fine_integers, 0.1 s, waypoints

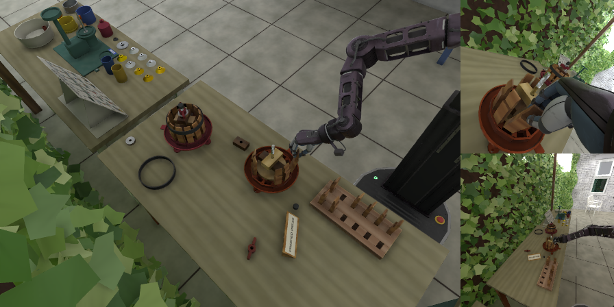R 515 -394 176, 24 -12 -96, 49 -84 22, 4, tips 13 30 104, 21 46 105, 6 47 105, -8 36 47, -18 35 43. Base. Camera 1051 -107 1082, -35 -43 -83, -70 71 -7
51476,-39440,17586,28397,7921,2956,368,1256,3040,10400,2052,4625,10542,555,4713,10488,-811,3551,4710,-1832,3515,4257,0,0,0

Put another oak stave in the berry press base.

51480,-39434,17398,28437,7793,2949,0,1437,4462,9882,1824,3946,10304,438,4134,10252,-823,3477,4785,-1753,3370,4413,-10,7,0
